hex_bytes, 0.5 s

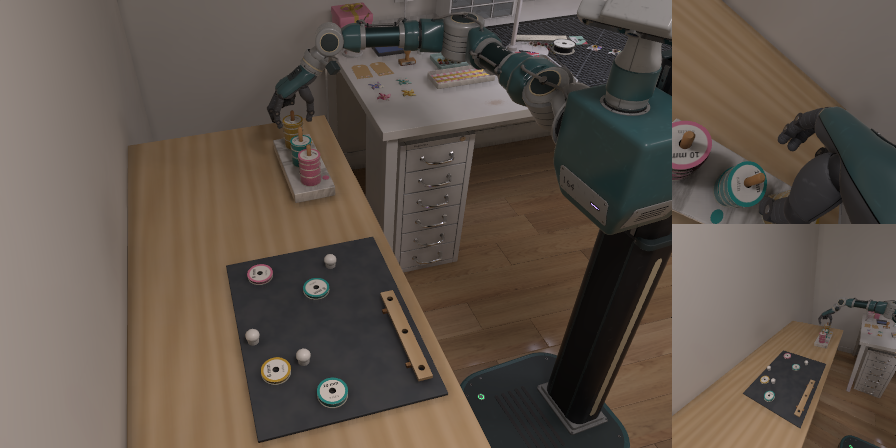R -129 788 1358, 0 100 0, -96 0 -27, 62, tips 15 8 124, 23 86 125, 7 85 125, -10 40 64, -21 39 58. Base. Camera 948, -2 64 76, 100 3 0

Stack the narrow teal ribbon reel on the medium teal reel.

E058D48068008008005998008008008008008008008008008008008007FD7FF80E800800800
